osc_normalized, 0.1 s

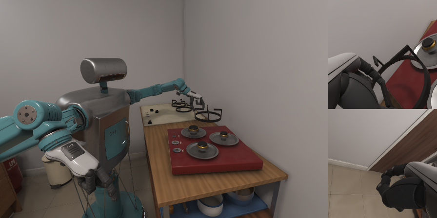R 403 -440 234, 0 0 -100, 99 -17 0, 0, tips 32 78 95, 29 110 121, 5 40 64. L 568 384 209, 17 2 -99, -98 -9 -17, 31, tips 15 -16 125, 16 -79 125, 6 -45 63. Base. Camera 683 -660 529, -32 90 -29, 95 32 -5

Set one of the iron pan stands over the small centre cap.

[0.000, 0.000, 0.000, 0.000, 0.000, 0.000, 1.00, 0.000, 0.000, 0.000, 0.000, 0.000, 0.000, 0.000, 0.000, 0.000, 0.086, -0.104, -0.007, -0.001, 0.004, -0.114, 0.68, 0.000, 0.000, 0.000, 0.000, 0.000, 0.000, 0.000, 0.000, 0.000, 0.000, 0.000, 0.000]
